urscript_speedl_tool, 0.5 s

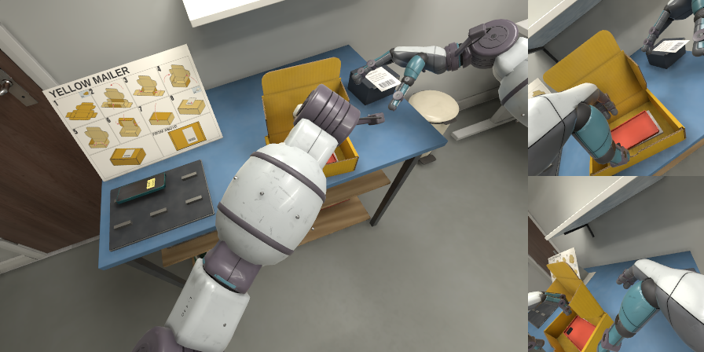R 249 490 581, -74 56 -38, -45 0 89, 119, tips 21 -14 152, 30 129 154, 5 130 154. L 59 526 436, -1 100 4, 21 4 -98, 77, tips 21 -9 154, 30 -106 155, 6 -107 155. Base. Camera 1426, -10 83 55, 99 12 0

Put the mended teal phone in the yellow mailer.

speedl(in_tool([0.000, 0.000, 0.000, 0.00, 0.00, 0.00]), a=5) # right
rq_move(0) # right
set_thumb([0.000, 0.000, 0.000]) # right
set_index([0.000, 0.000, 0.000]) # right
set_middle([0.000, 0.000, 0.000]) # right
speedl(in_tool([-0.073, 0.070, -0.025, 0.00, 0.00, -0.01]), a=5) # left
rq_move(78) # left
set_thumb([-0.001, 0.006, 0.000]) # left
set_index([0.000, -0.008, 0.000]) # left
set_middle([0.000, -0.006, 0.000]) # left
set_base([0.000, 0.000, 0.000])
